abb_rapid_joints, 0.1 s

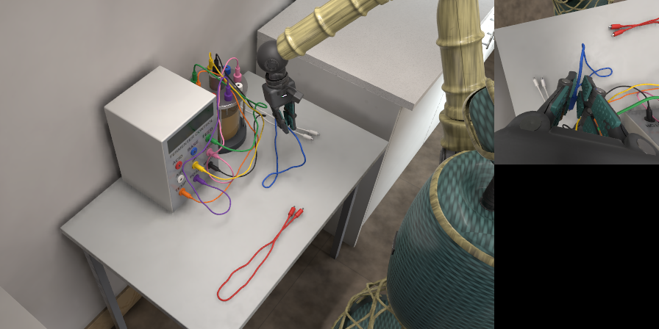R joints 162 18 5 117 -18 -61 57, 570 -274 183, -25 4 -97, 68 72 -15, 12. Torso joints 459. Base. Camera 357 805 1283, 19 -62 -76, -95 -31 2
MoveAbsJ [161.5,17.6,4.9,117.4,-18.0,-61.0,57.1], vmax, fine, tool0;
g_MoveTo 12.3;
Set_torso [459.4];
Set_base [0.0,0.0,0.0];

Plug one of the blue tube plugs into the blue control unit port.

MoveAbsJ [160.7,14.8,11.1,117.5,-16.6,-60.0,56.6], vmax, fine, tool0;
g_MoveTo 0.1;
